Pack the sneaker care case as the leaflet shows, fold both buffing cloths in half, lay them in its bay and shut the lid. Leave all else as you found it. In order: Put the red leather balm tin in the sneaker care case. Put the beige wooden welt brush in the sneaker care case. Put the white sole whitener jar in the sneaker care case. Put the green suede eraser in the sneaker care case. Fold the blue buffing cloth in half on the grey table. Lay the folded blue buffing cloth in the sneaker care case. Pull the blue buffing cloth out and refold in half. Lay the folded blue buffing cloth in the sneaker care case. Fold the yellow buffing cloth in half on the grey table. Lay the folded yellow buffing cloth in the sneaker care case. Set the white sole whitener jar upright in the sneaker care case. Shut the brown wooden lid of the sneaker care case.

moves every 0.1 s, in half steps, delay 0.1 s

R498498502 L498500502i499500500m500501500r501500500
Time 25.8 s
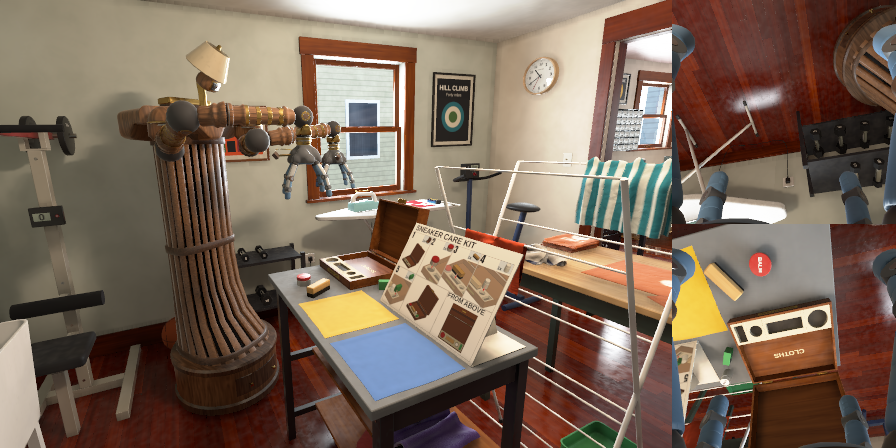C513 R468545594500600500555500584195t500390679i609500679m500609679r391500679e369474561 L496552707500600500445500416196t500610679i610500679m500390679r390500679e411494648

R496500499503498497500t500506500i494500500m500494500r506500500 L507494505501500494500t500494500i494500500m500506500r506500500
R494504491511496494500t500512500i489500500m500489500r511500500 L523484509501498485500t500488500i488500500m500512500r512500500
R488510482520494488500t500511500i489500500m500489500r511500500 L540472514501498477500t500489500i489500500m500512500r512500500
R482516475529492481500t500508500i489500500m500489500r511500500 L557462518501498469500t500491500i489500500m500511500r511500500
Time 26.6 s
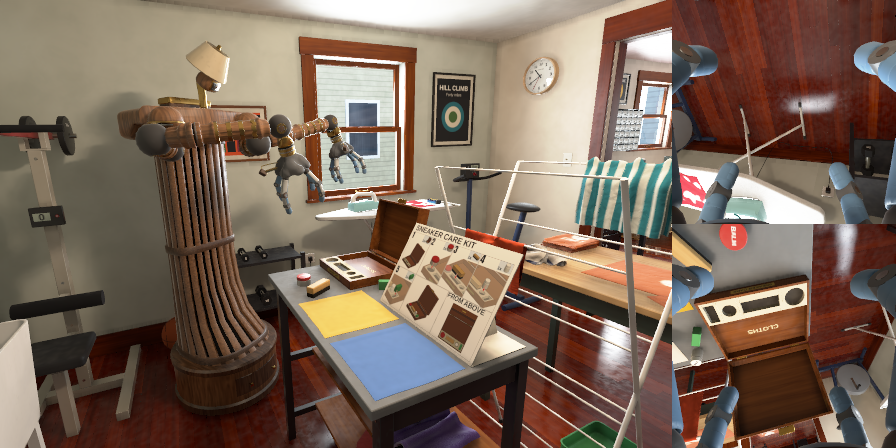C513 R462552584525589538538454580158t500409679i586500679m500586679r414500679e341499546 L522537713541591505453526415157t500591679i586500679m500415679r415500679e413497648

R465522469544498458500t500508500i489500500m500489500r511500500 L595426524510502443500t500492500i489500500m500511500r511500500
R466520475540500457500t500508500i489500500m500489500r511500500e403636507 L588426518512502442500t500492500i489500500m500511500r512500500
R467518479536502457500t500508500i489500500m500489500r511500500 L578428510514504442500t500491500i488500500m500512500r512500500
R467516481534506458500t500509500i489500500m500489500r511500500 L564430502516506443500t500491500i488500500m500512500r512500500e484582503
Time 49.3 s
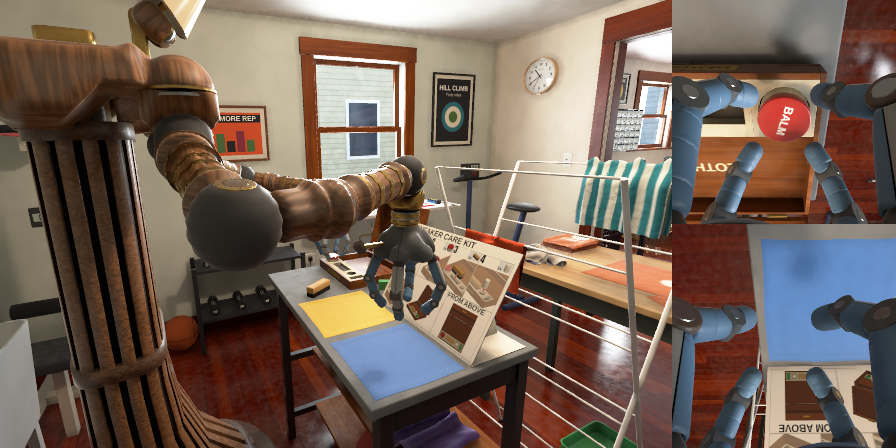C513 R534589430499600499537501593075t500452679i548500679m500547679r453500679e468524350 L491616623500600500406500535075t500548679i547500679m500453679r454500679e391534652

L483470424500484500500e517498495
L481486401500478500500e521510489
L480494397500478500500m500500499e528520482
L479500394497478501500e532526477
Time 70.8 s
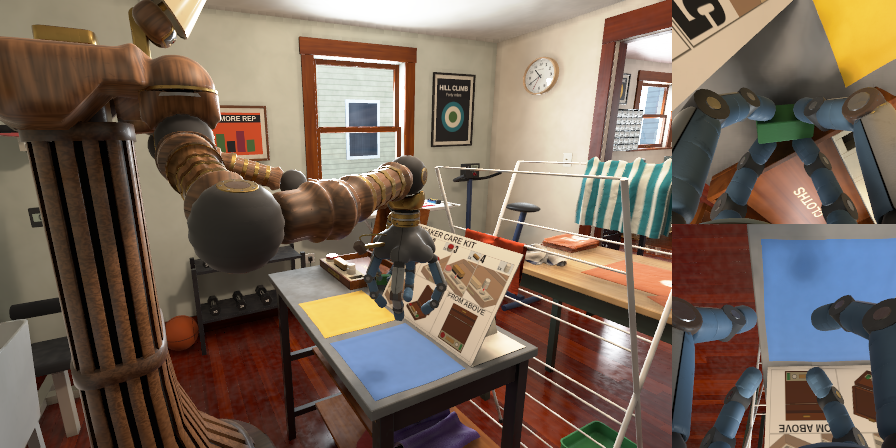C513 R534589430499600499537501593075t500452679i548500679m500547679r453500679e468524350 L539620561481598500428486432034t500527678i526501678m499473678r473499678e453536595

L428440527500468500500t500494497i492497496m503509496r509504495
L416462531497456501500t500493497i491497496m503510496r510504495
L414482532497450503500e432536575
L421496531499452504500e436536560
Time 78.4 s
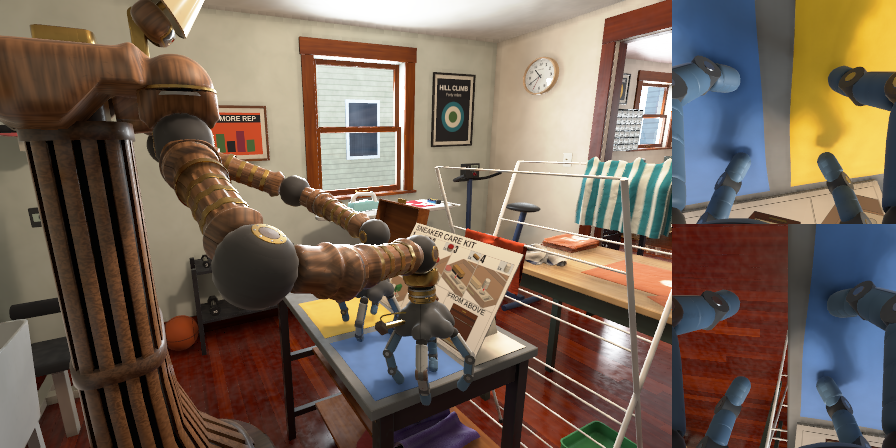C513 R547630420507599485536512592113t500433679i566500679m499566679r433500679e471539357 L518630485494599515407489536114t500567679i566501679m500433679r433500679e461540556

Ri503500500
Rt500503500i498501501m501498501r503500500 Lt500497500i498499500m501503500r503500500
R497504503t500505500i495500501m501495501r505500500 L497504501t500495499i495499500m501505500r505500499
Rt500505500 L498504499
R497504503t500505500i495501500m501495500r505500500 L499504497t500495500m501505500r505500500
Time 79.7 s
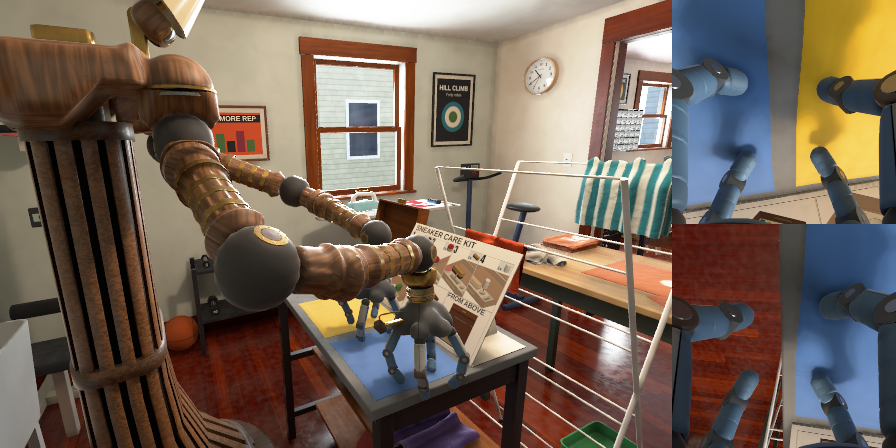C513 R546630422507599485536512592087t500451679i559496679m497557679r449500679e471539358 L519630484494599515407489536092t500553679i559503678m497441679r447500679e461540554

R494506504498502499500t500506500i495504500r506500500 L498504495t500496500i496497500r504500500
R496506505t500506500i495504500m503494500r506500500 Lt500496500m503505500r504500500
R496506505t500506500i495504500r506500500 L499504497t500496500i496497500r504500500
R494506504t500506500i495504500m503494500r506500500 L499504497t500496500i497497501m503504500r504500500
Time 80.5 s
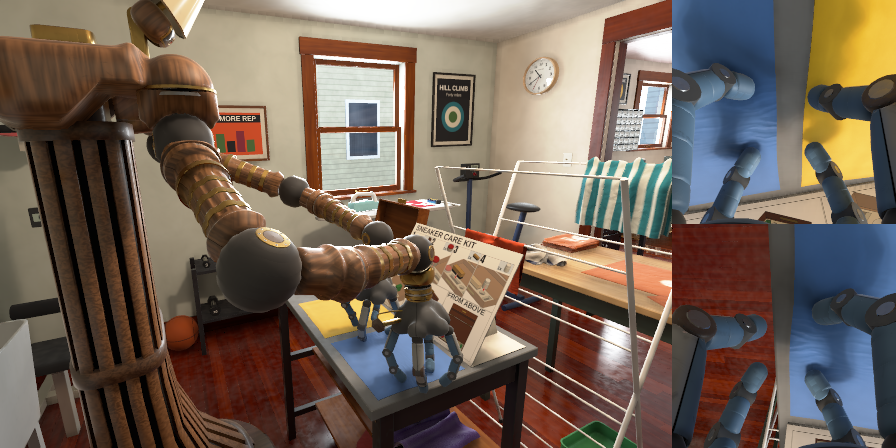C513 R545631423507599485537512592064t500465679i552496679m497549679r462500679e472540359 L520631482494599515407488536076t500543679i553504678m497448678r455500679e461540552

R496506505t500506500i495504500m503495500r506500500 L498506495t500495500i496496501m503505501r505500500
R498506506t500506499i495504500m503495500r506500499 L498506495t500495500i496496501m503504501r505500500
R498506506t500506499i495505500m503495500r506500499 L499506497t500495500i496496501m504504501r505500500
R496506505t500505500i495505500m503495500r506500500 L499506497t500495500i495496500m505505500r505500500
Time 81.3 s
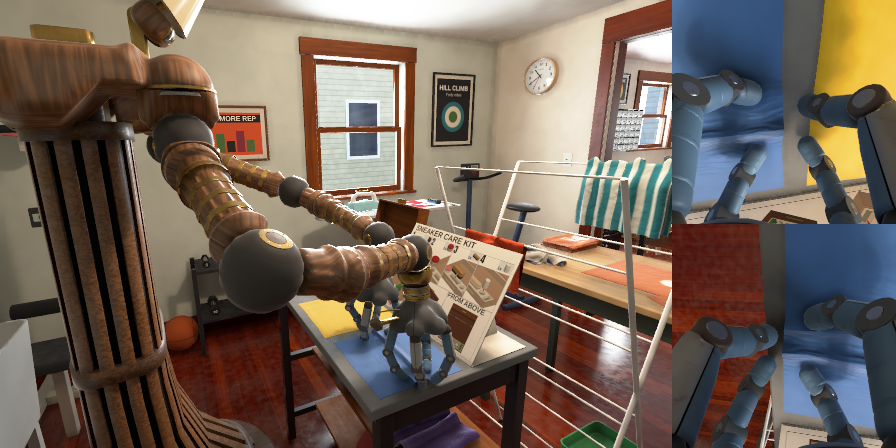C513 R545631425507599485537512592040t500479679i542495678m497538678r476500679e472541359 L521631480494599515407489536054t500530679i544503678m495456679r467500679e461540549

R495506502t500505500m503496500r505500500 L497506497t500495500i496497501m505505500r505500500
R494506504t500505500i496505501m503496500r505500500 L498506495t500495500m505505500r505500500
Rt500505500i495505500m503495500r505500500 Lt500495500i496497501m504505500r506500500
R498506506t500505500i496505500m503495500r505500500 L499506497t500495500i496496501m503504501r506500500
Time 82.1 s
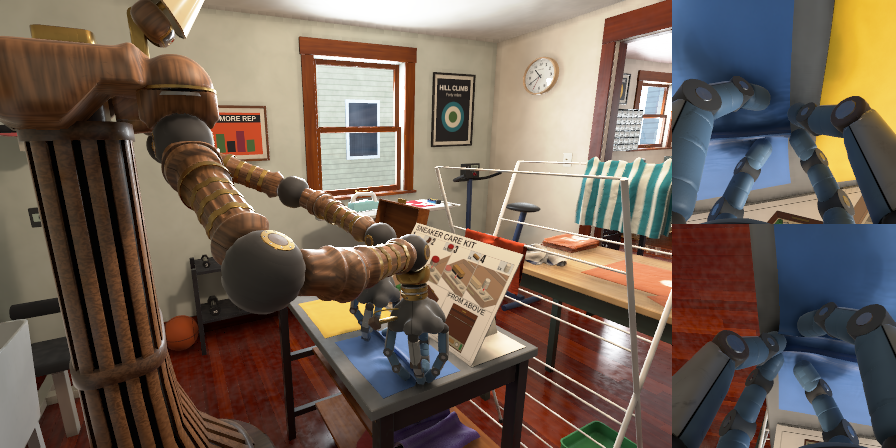C513 R544631427507599485537512592021t500489680i534496678m497530679r486501680e473541360 L521631478494599515407489536033t500518679i536505679m496465679r479500679e461539547

R494508504t500508500i495504501m504494500r510498500 L497508497t500495500i495496500m504505500r505500500
Ri495504500m504494500r511498499 Lt500495500i495496500m504505500r506500499
R497508503i496504500m503495500r511498497 L495508496t500495500i496496500m504505500r506500499
R498510506t500506497i495503500m501494500 L497508497t500495500i496497500m504505500r506500500
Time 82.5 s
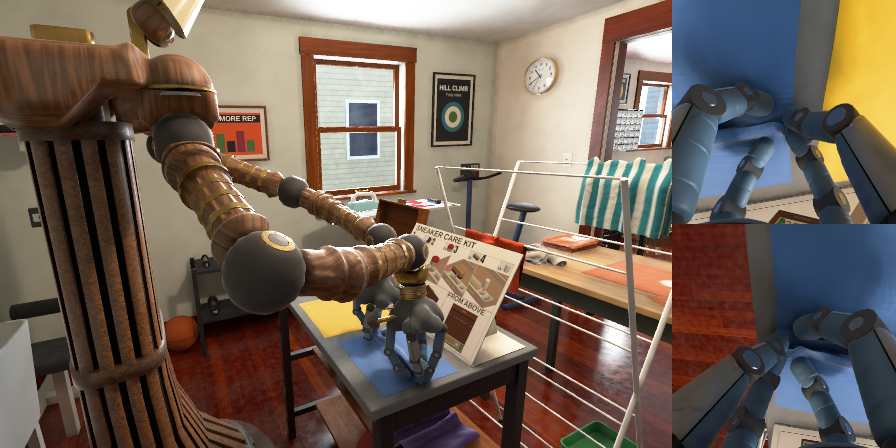C513 R543631427507599484537512592012t500493683i529497679m499525679r489502684e473542360 L522631478494599515407489536023t500512679i530503678m496469679r485500679e461539546

R498510506i495502500m501494500r509498496 L497508497t500494499i496497500m504505500r506500499
R495510507i495501500m501494500 L497508497t500493500i496497500m504505500r507500499
R495510507i495502500m501493499 L495508496t500493499i496497500m505505500r509501500
Ri495501500m501493499 Lt500494499i496498500m505505500r510502499
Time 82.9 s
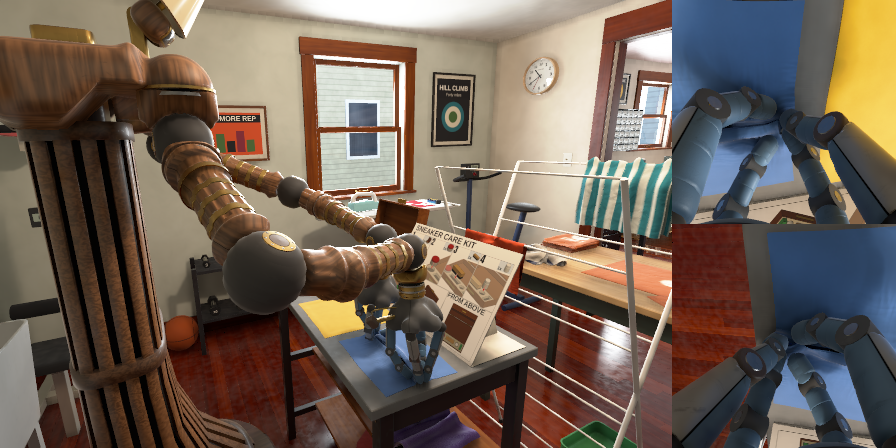C513 R543631428508598484537512592008t500491683i523499679m498519680r489500684e473542360 L523632477494599516407489536014t500507681i525502678m495474679r488498682e461539544

Ri495501500m501493499 L494508498m505505500r511502497
Ri494501500m501494500r509500497 Lt500494498i496499500m501505500
Ri499501500m501494500 Li496499501m500505500
Rm500494499 Li496499500m500505500
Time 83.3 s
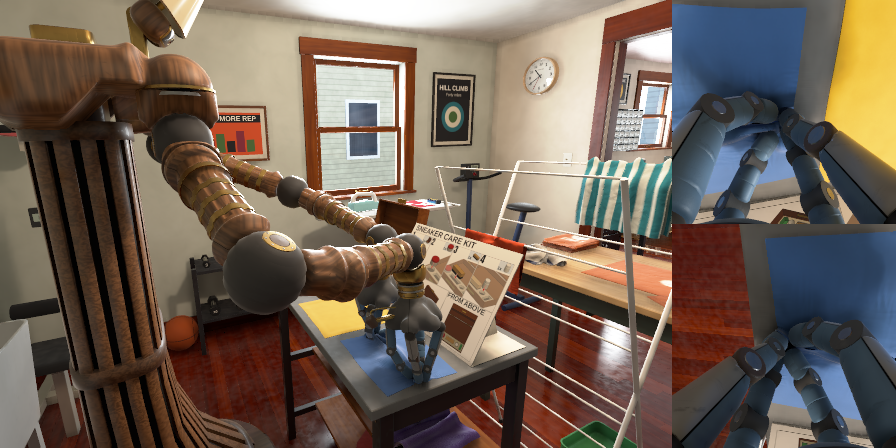C513 R543631429507598484537512592001t500491683i520499680m500512680r488500685e473542361 L522631477494598516407489536009t500507682i521500679m500479679r489498684e461539543

Ri500501499m500492501 Li495500500m500506499
Rm500492501 Li494500500m501502499r510502496
Rt500511495i493501497m500490496r515500493
Rt500522489i480501490m499482485r531500484 Li494500500r507502497
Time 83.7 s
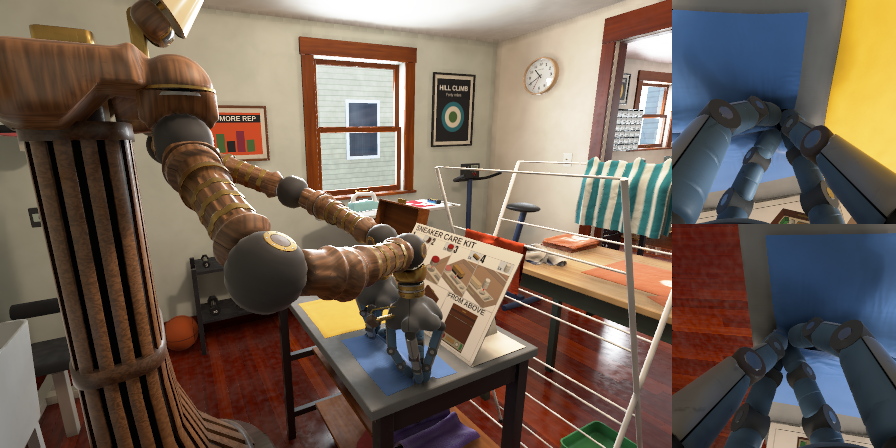C513 R543631429507598484537512592000t500491683i520499679m501506681r488500685e474542361 L523631477494598516407489536006t500507683i517500679m499482679r489498684e461539543

Rt500532481i469501480m499470474r544501472
Rt500534479i467501477m499466470r548500467 Lt500485492i486500492m500512494r522502489
Lt500475486i474500482m500525485r537502478
Rm498464472 Lt500468480i465500473m500532478r547502468
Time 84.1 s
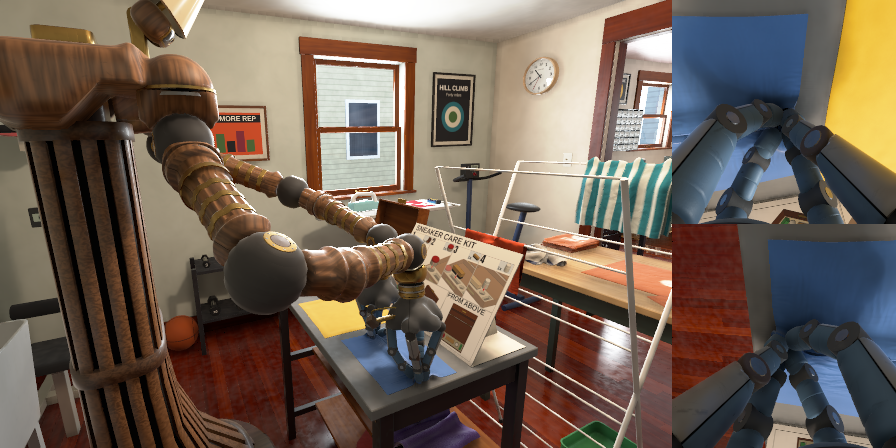C513 R543631429507598484537512592000t500494682i517499678m502507680r490502683e473542361 L522631477494598516407488536001t500506682i513500679m500486677r490497684e461539543

Li467500475r546503468
hold
L496508501
R496502501 L496504501
R496496501502500501500 L496498501498500499500e503494503
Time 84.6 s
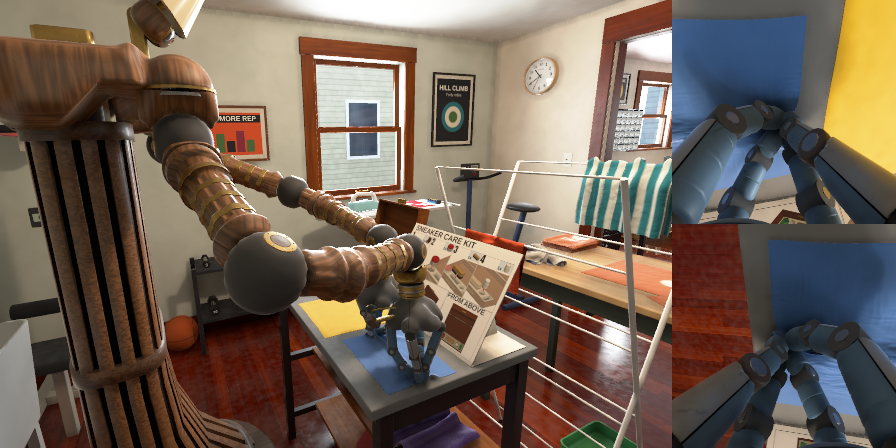C513 R543631429507599484537512592000t500494682i516499677m502507680r491502683e473542361 L522631477494598516407488536000t500505682i512500679m499487676r490497684e461539543

R495488502504500501500m498464472 L496490499496500499500
R495480502 L499480497494500498500
R496466505504500501500t500529483i477502484m497467475r542497472 L499466497494500498500
R496456505507500505500t500523487i484502490m497474482r534497480e503478492 L499456497492500497500t500476485i474500482m500522485r538504476
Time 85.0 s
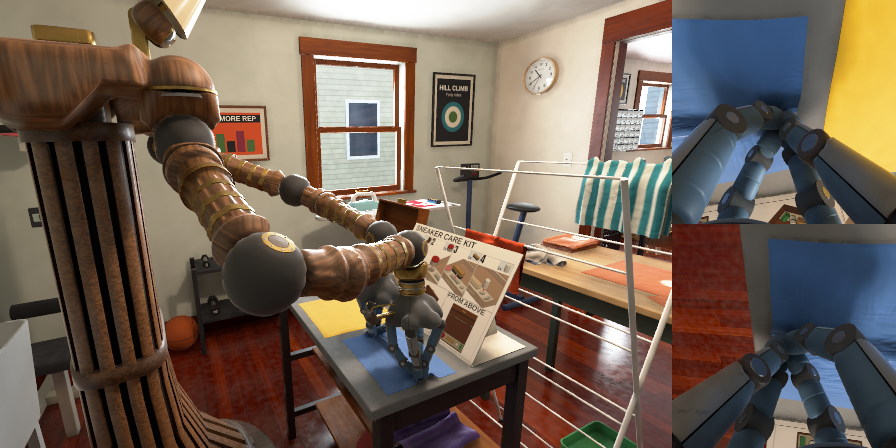C513 R543627429506599487537510592000t500494682i512498675m503508680r491503683e473541359 L523627476495599513407490536000t500504681i512500678m500488676r491496683e462537547

R497454503507500505500t500517491i491502495m497481488r526497486 L498454499492500497500t500482490i482500489m500514492r528504484
R497460503506500502500 L496460501494500498500t500485492i485500491m500511494r526504487
R497472501504500501500 L496472501496500499500r526504486
R498482499504500501500t500520489i486502492m497477485r530497483 L498482499
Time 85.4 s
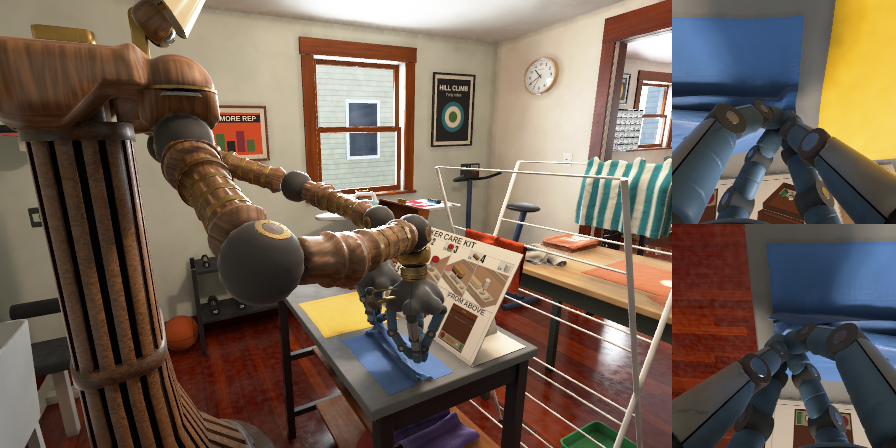C513 R542619430504600491537507593000t500494682i513498676m503509680r491503683e472537357 L523619475497600509407494536000t500505682i513500679m500487677r491496683e463535553

R498490499t500523487i483502489m497474482r534497480 L498492499498500499500t500483491
Rt500515492i492502496m497483490r523497488 L497496501
Rt500512490i490502495m497481488r521497484
Rt500514488i487502493m497478486r524497482
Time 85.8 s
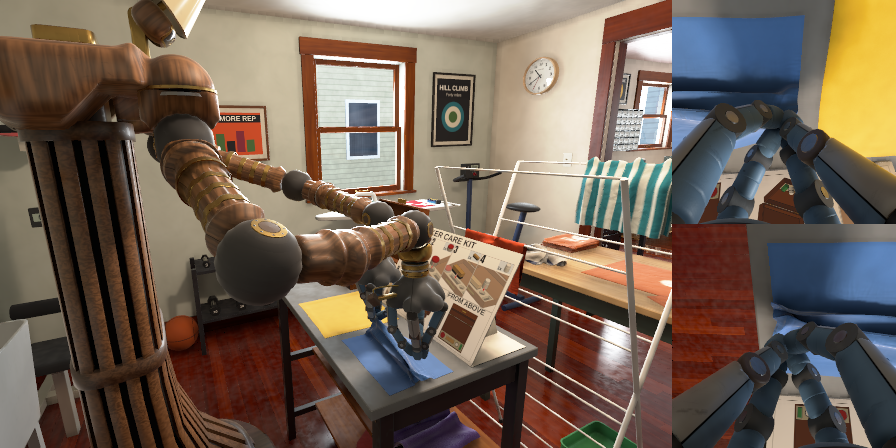C513 R542618430503600492537506593000t500494682i513498676m503508680r490503684e472537357 L523618475497600508407495536000t500505682i513500679m500487677r491496683e463535553

Rt500517486i483502490m497474483r529497478
Ri484503490r528498479
Rt500511492i493504496m498485490r519499487
Rt500506496i500504500m498493495r511499493
R494498500t500503497i502505501m498497497r508499494 L499506502t500488494i487500492m500509495r521504490
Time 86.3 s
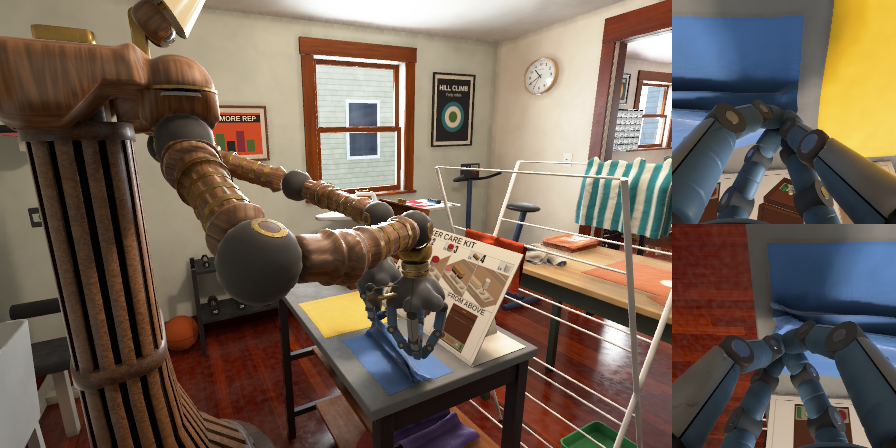C513 R542618430503600492537506593000t500492680i514496675m503507679r489502681e472537357 L523618475497600508407494536000t500505682i513500679m500487677r491496683e463535553

R490500498t500495499i506505502m498506499r498499497 L502514505t500502498i498500497m500500499r505504495
R486500497502500501500t500487499i509504503m498514500r490499498 L505520508t500514499i508500500m500491502r489504497
R486498497t500485501i508502503m499516501r488499499 L509526512t500515498i510500500m499489502r488503496
R484498496502500501500t500490501i505500502r490499500 L509524510t500513499i509499501r484502499
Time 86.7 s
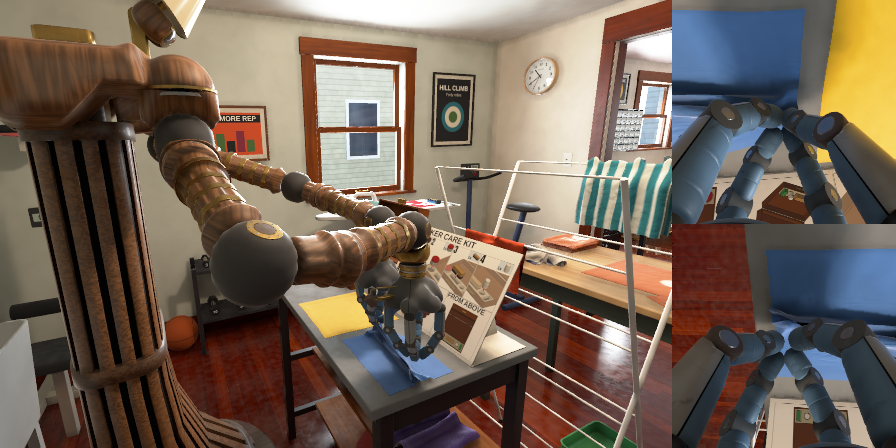C513 R540618429503600493537505593018t500480679i522501678m501517678r482501679e470537356 L525623477497600508407494536016t500516680i519501678m500481678r485499680e462537552

R483500494504500501500m499506501 L506518506t500508499r491501499
R479500492504498501500t500500499r499500500 L502510505t500504499m500498501
R477500494504498501500i499500500m499500500 L499502502500500500500
R479500494r501500500 L497496501
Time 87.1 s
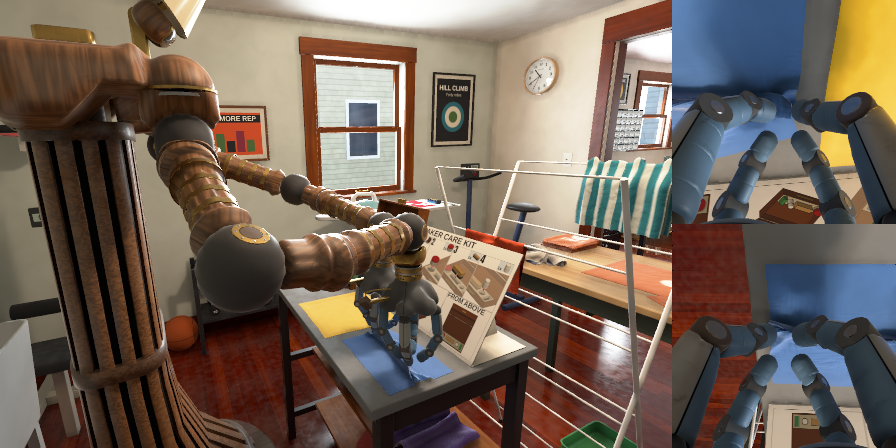C513 R537619428502600495536504593027t500477679i524501679m501523679r477501679e467538354 L526626478497600508407494536028t500524679i524500679m500476679r476500679e462538552

R479502494504500501500 L496490501e504490495
R479502492t500501500i499499500m499499500r501499500 L496476501e504486499
R481500493502500501500 L496458501e506482502
R482498496502500501500 L476460489496500499500e504488512
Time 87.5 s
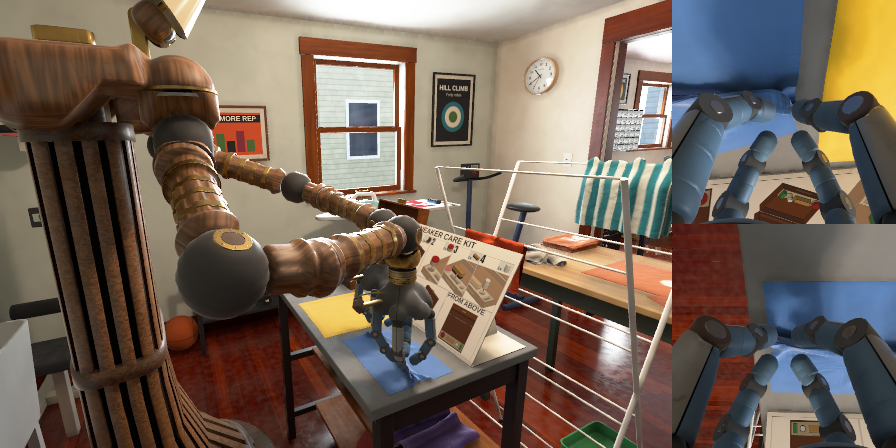C513 R533619426501600498536501593025t500478678i523500679m500523679r478500679e461538352 L526621478497600508407494536029t500524679i524500679m500476679r476500679e463535553

R484500496503500503500 L455474477494498498500e496502522
R486500497 L441490470492498497500e496512518
R488498498 L438504467492498497500
R488498498 L446510472492500497500
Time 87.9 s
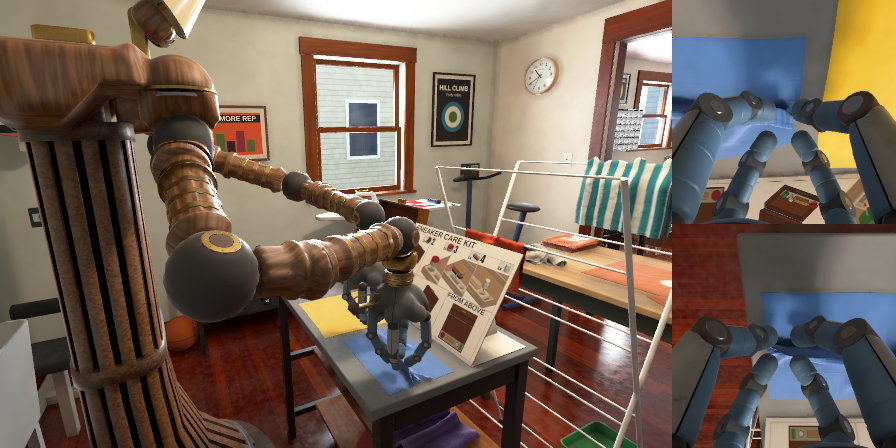C513 R530620426500600499536501593025t500478678i522500679m500522679r478500679e459539351 L515618471500600503406499535028t500524679i524500679m500476679r476500679e462537559

R491498497502500501500 L459508479494500498500
L474504489
L488502498497500501500
hold
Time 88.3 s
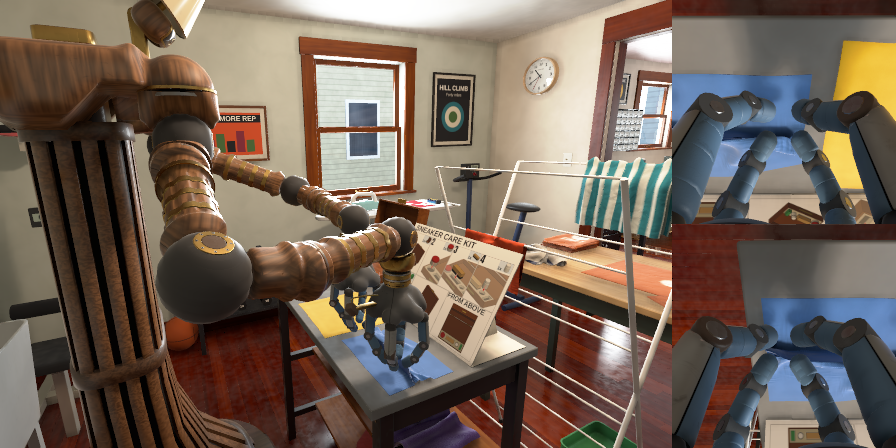C513 R529620425500600500536500593025t500478678i522500679m500522679r478500679e457539350 L509620468501600500406501535028t500524679i524500679m500476679r476500679e460540560

L499498502
hold
hold
R496498501
L497496501
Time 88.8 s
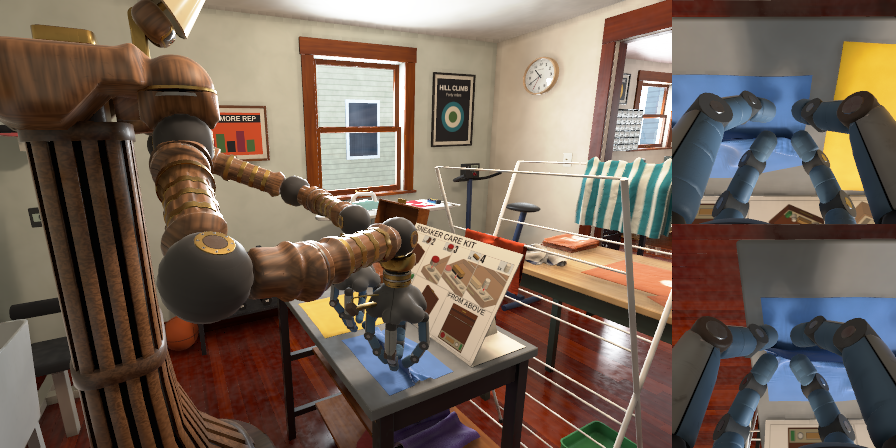C513 R529620425500600500536500593025t500478678i522500679m500522679r478500679e457539350 L509620468500600500407500535028t500524679i524500679m500476679r476500679e460540560

hold
hold
R497524501 L497524501
R496548501 L497550501
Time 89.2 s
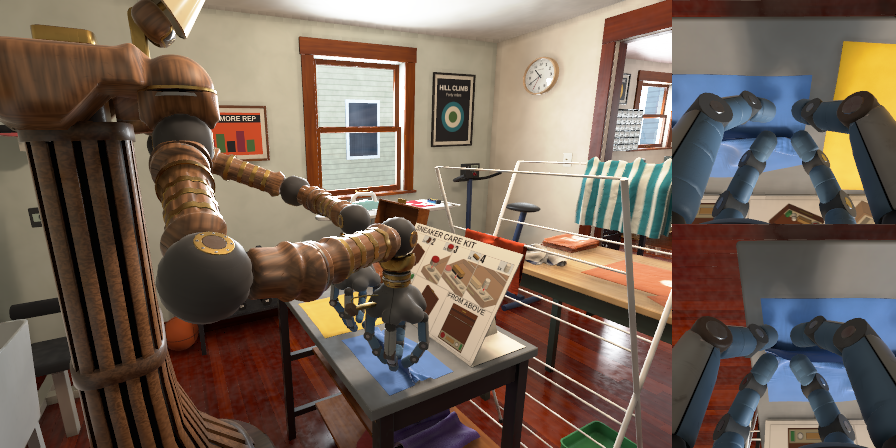C513 R529620425500600500536500593025t500478678i522500679m500522679r478500679e457540350 L509620468500600500407500535028t500524679i524500679m500476679r476500679e460541560

R496554501 L497556501e493520485
R498544499 L497544501
R497528501 L497526501
R496512501 L494512500
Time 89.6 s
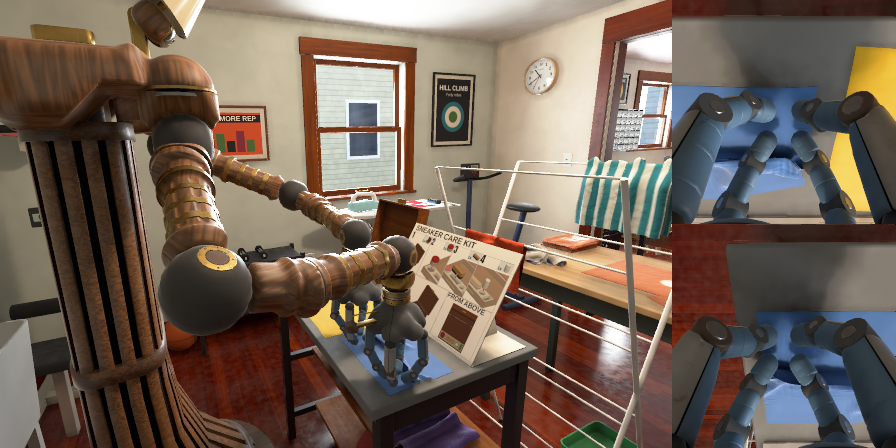C513 R529631425499600500536500593025t500478678i522500679m500522679r478500679e456544352 L510630468500600500406500535028t500524679i524500679m500476679r476500679e459544559

R488502498 L484504496
R479502494e490494492 L476500491
R474502490e490484488 L472500490
R472502490e492478486 L470500489i500501500
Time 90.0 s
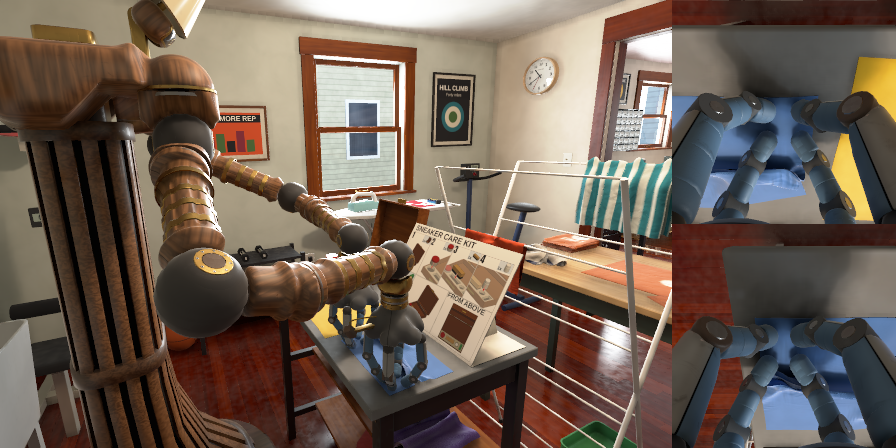C513 R527632425500600500536500593024t500478678i522500679m500522679r475502680e455544351 L507632467500600500406501535028t500523679i524499679m499476679r476500679e458546559

R472502490r503496499e496476488 L470500489
R472502490r503495499e500474489 L469500491
R474502490r504495499e500474489 L469500491t500502501
R474502489i501500500r503495499e498472489 L472500490
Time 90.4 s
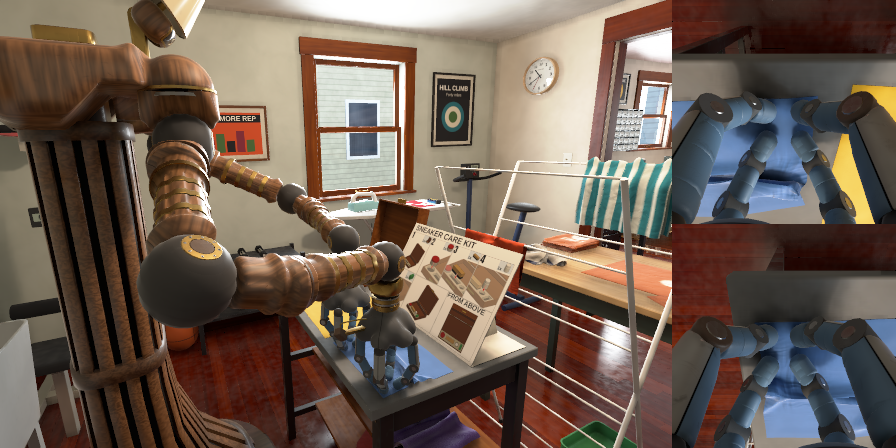C513 R522632422501600500535500594024t500478678i522500679m500522679r477502679e452537347 L501632465500600500407501536027t500523678i523500678m500476679r476500679e457547559

R474502490r503495499e498472489 L472500490
R476500491r502495499e500472489 L474500490r501500500
R483496494t500499501i502499501e507470492 L483496494t500503501r501501500
R491490497t500498501e515466495 L492488499
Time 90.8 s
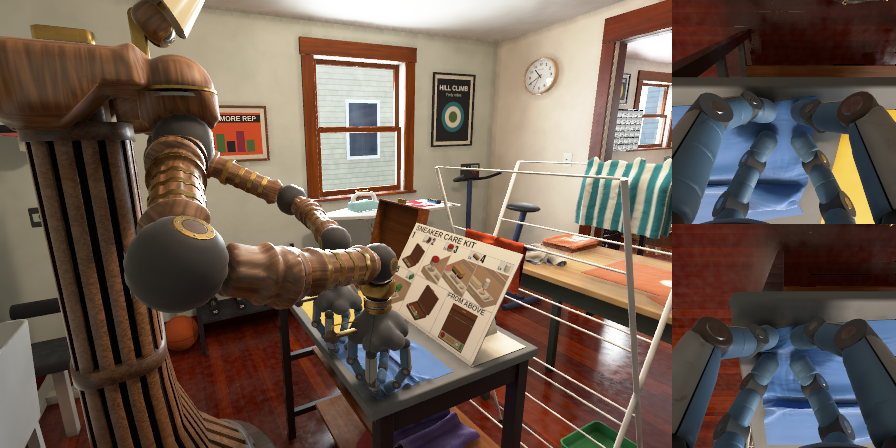C513 R518632420500600500536500593024t500479678i521501678m500522679r479498678e452530345 L496632462501600500407501536027t500523678i523500679m500476679r476500679e457548559

R496478499r499501501e523454496 L497478501
R498464499r498503501e531436496 L499466502t500499500
R497452501t500501500r498503501e529426496 L497454501
R497448501t500501500i499500500e517440495 L497448501r499500500
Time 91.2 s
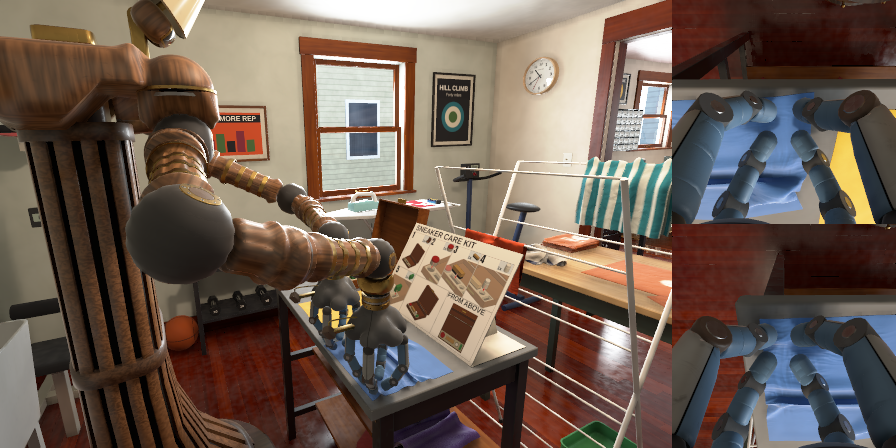C513 R517627420500600500536500593026t500477679i523500679m500522679r479498679e457517343 L495627462500600500407500536029t500525679i523500679m500476679r477500679e458545560

R497466501 L496466501
R497488501r500501500
hold
hold
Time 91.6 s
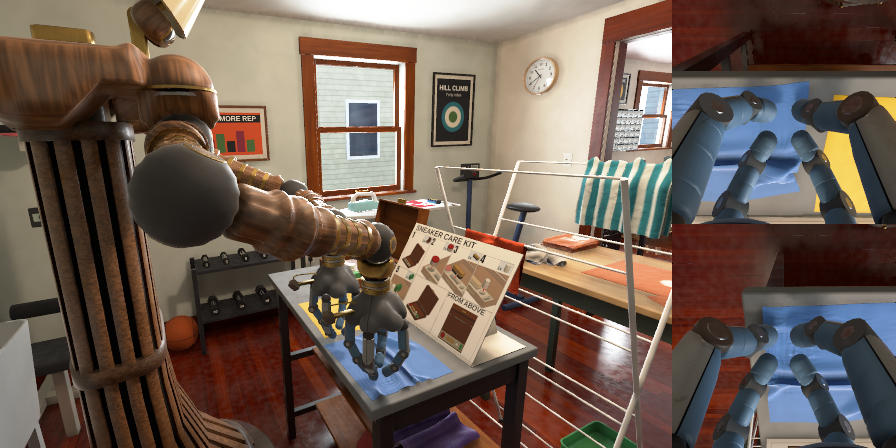C513 R517621420500600500536500593025t500478679i522500679m500522679r478500679e457513343 L495621462500600500407500535029t500524679i523500679m500476679r476500679e459544560

L499498502
hold
hold
hold
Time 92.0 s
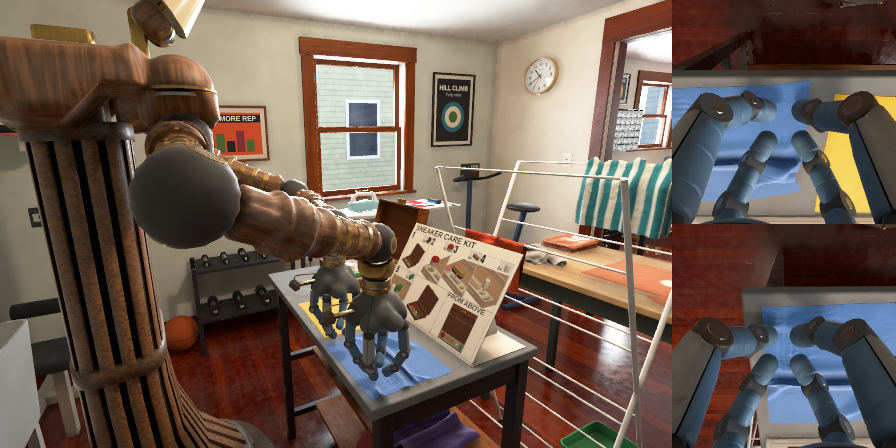C513 R517621420500600500536500593025t500478679i522500679m500522679r478500679e458513343 L496621462500600500406500535029t500524679i523500679m500476679r476500679e459544560

hold
R500498500t500494500i506500500m500505500r495500500 L521498512
R504498499498500499500t500489500i511500500m500511500r489500500 L549498522
R508498501t500485500i516500500m500516500r484500500 L571498532e511478493
R508498501499500497500t500483500i518500500m500518500r482500500 L583498536
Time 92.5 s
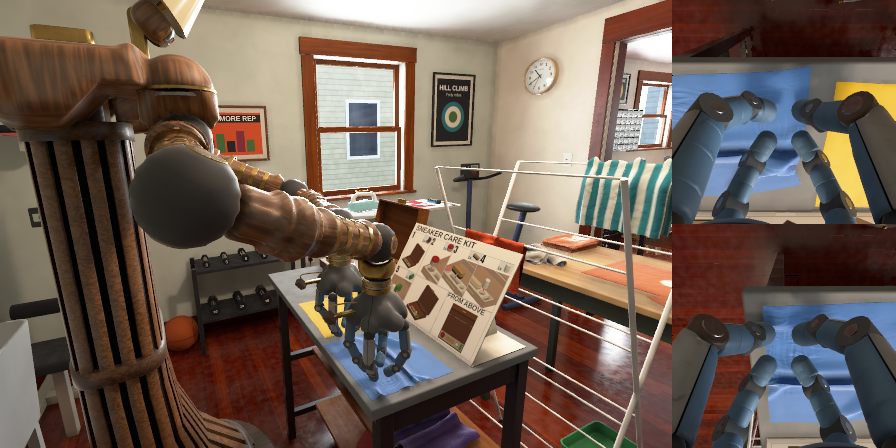C513 R518621420500600500536500593034t500473679i526500679m500526678r474500679e458513343 L501621465500600500407500535028t500524679i523500679m500476679r476500679e459543561

R508498501497500497500i514500500r486500500 L590498539
R508496501 L590498539
R511496500498500499500 L588500538e510478472
R511498500496500499500t500499500 L583506536
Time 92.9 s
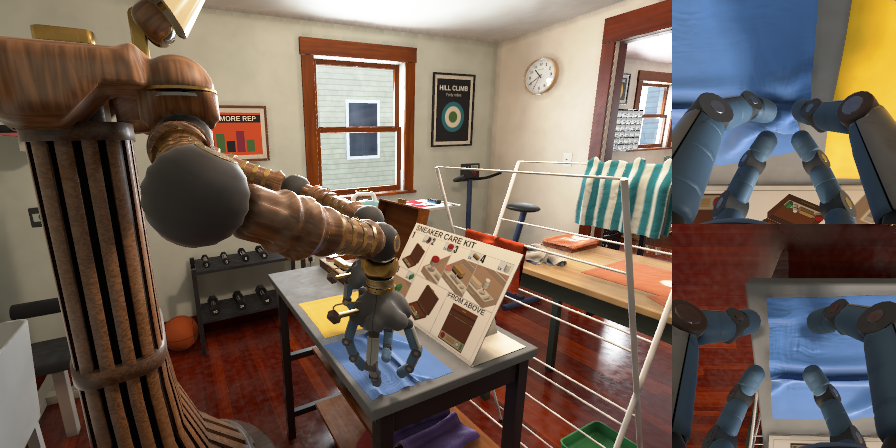C513 R521621420501600498536502593068t500456679i544500679m500544678r456500679e461513344 L523621474499600499406499535028t500524679i523500679m500476679r476500679e462537557

R512498502 L563522527
R513496500496500499500 L537538516
R513496500 L514542507
R515496501497500497500 L501534503
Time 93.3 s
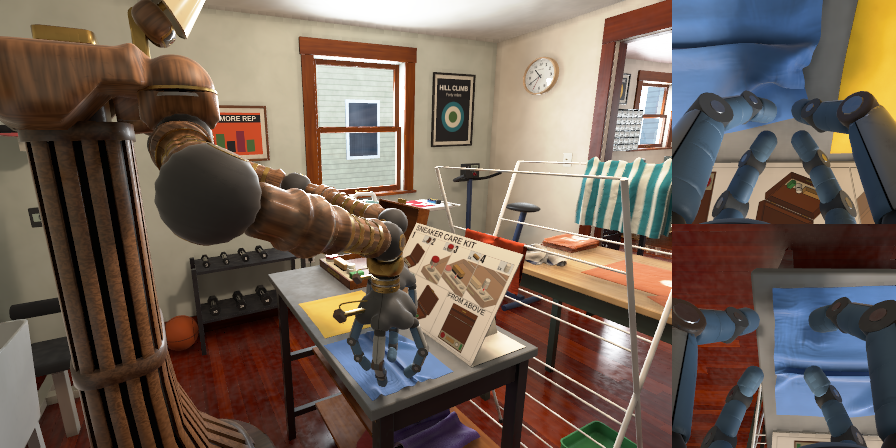C513 R524621420502600495535504593069t500455679i545500679m500544679r455500679e464513346 L536627479499600499406499535028t500524679i523500679m500476679r476500679e462538551

R516496502497500497500 L496524501
R517496500494500498500 L497512501
R517498500 L505504504
R519498501497500497500 L514500509
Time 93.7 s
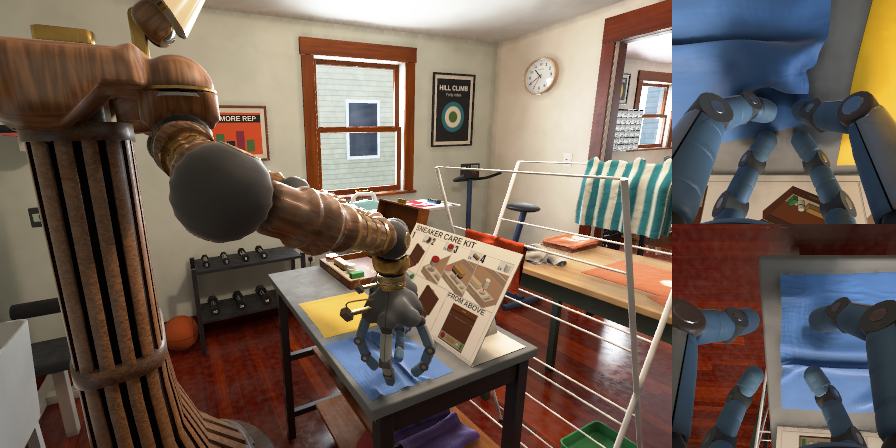C513 R528620420503600492536506593069t500455679i545500679m500544679r455500679e467513348 L536632479500600500407500535028t500524679i523500679m500476679r476500679e461540549

R519498501497500497500 L521500512
R516498502496500499500 L522500510
R515498501496500499500 L520500509t500499499
R515496501494500498500 L517498511
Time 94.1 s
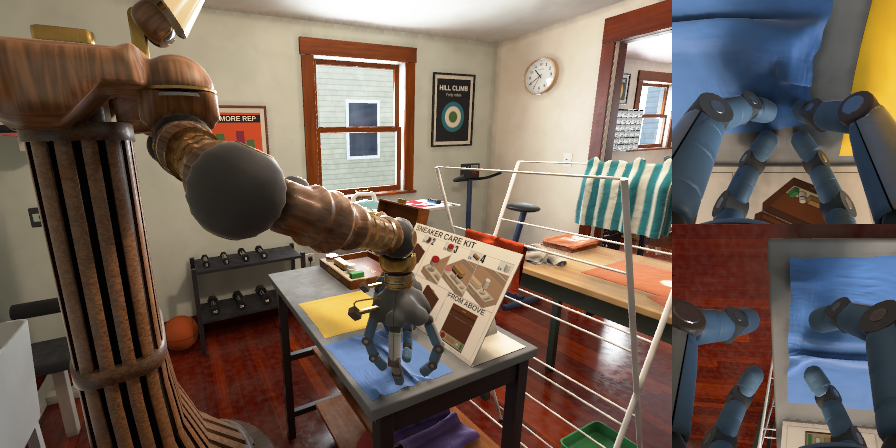C513 R532620419504599491536507593069t500455679i545500679m500544679r455500679e470513349 L540632481500600500407500536029t500524679i523500679m500476679r476500679e461539546

R513496500 L511494506
R511496500497500497500 L501486503501500498500
R511496500 L493468502e509480503
R510496502496500499500 L487454502e510478512
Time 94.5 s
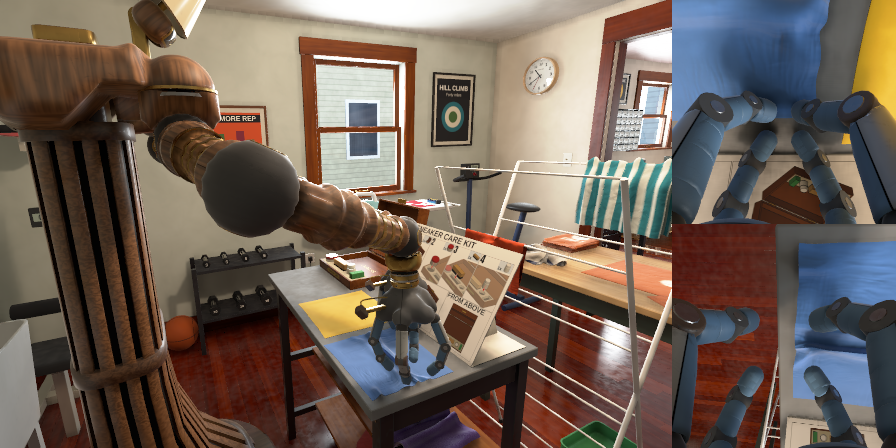C513 R536620419506599488536510593069t500455679i545500679m500544679r455500679e473513351 L543630482500600500406500535027t500523678i523500679m500476679r476500679e462536546

R508496501 L466450500504500501500e506484524
R508498501 L438458501509500505500
R508498501499500497500 L419472500512500507500
R506498500 L409486499514500507500
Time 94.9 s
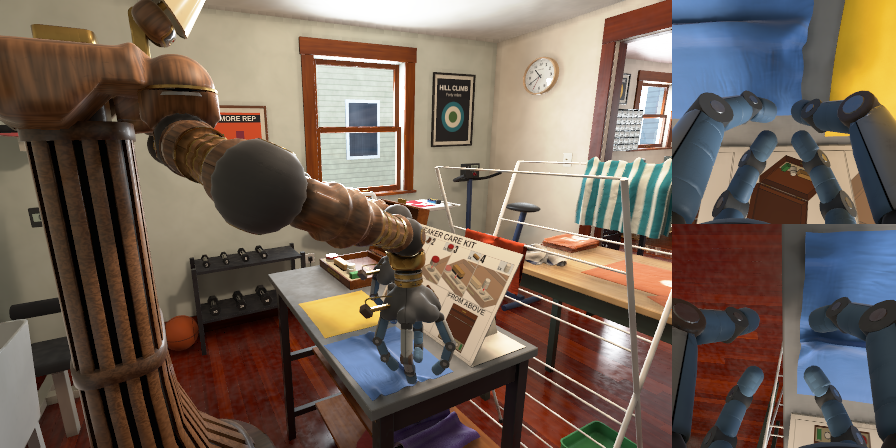C513 R539620419506599486536511593069t500455679i545500679m500544679r455500679e475512352 L534621482499600504407497535027t500523678i523500679m500476679r476500679e463534555

R504498499498500499500 L410496501514500507500e497506514
R504496501498500499500 L419498500512500507500e497506508
R504496501 L436498500509500505500e500504500
R502498501 L453498500507500505500
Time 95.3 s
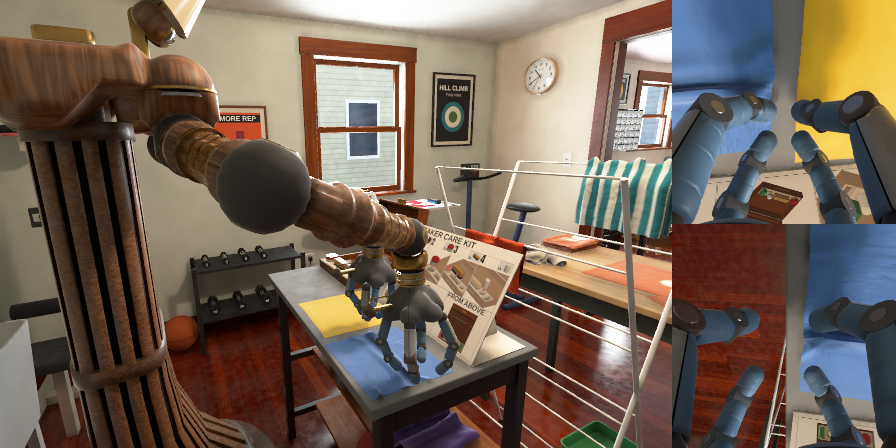C513 R540620419506599485536512593069t500455679i545500679m500544679r455500679e476512353 L518620482496599513407492535027t500523678i523500679m500476679r476500679e462536559

R500498500 L476498502
hold
L496500501
R497498501498500499500 L496498501
